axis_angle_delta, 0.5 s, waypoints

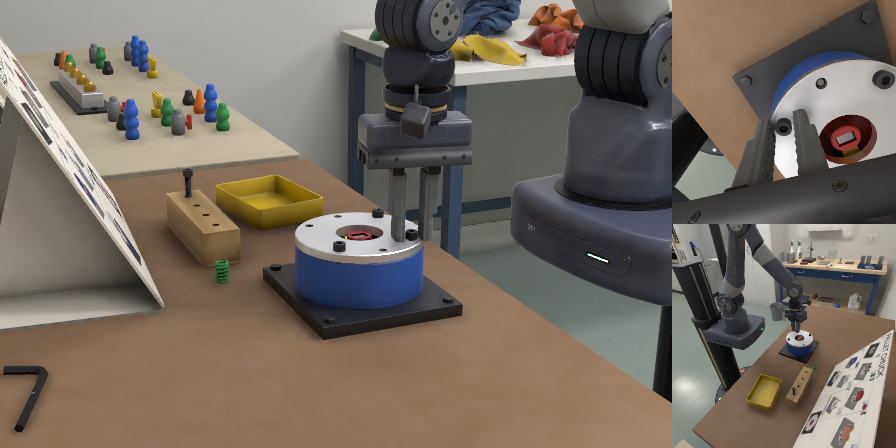R 413 49 948, 1 0 -100, 95 -31 1, 19. Base. Camera 1043 947 1329, -48 -81 -33, -86 51 0

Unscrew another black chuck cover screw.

position: 0.0 0.0 -0.1; rotation: 0.01 0.00 -1.00 63.1
base: 0.0 0.0 0.0
